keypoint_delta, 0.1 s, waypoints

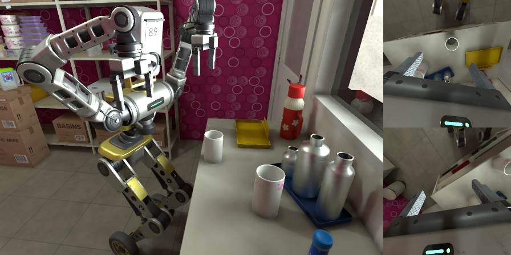R -164 217 628, 0 100 0, 50 0 86, 110. L 44 185 869, 0 100 0, 50 0 86, 110. Base. Camera 1340, -1 44 90, 100 2 0

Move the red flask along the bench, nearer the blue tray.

R500500500500500500500500500 L500500500500500500500500500 B500500601
